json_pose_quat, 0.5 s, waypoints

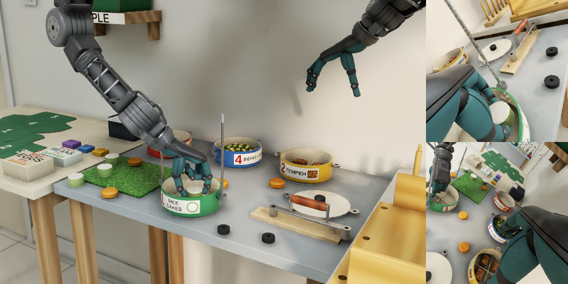R 299 -260 1041, 0 0 -100, 0 100 0, 96, tips 15 -12 123, 21 106 124, 4 106 125, -13 107 122. L 27 -27 816, -4 -15 -99, -73 68 -7, 20, tips 16 -22 124, 15 -71 125, 6 -44 68, -10 -41 60. Base. Camera -814 -603 1294, 80 50 -33, 53 -85 0
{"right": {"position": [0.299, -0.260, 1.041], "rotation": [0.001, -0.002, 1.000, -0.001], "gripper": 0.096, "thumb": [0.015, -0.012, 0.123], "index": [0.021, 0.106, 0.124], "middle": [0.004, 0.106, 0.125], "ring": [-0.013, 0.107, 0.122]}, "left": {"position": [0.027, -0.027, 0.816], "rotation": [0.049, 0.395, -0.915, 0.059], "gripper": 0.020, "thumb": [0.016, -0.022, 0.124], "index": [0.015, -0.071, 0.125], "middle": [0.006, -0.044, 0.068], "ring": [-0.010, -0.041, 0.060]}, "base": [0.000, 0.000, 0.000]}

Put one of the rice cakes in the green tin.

{"right": {"position": [0.299, -0.259, 1.041]}, "left": {"position": [0.027, -0.027, 0.790], "rotation": [0.049, 0.392, -0.917, 0.059], "gripper": 0.006, "thumb": [0.015, -0.026, 0.123], "index": [0.016, -0.069, 0.125], "middle": [0.006, -0.044, 0.069], "ring": [-0.010, -0.041, 0.061]}}
